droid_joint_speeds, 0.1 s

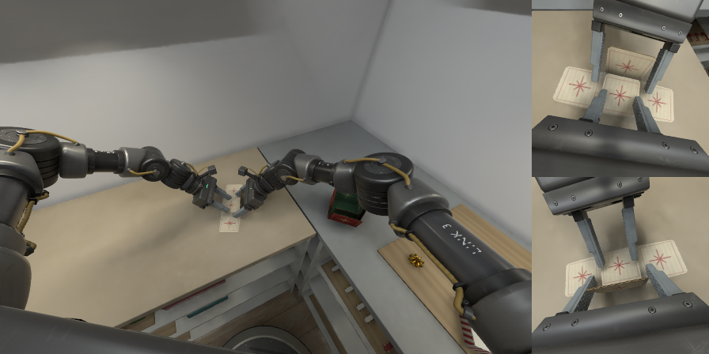R joints 77 -7 -112 55 -29 23 -115, 550 178 817, -10 67 -73, 99 15 0, 87. L joints 84 46 -120 92 -21 19 -121, 544 217 821, 10 -66 -74, -99 -15 0, 46. Torso joints 730. Base. Camera 128 11 1426, 68 10 -73, 14 -99 0

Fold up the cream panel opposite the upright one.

[0.00, 0.00, 0.00, 0.00, 0.00, 0.00, 0.00, 0.21, 0.00, 0.00, 0.00, 0.00, 0.00, 0.00, 0.00, 0.58, 0.000, 0.000, 0.000, 0.00]
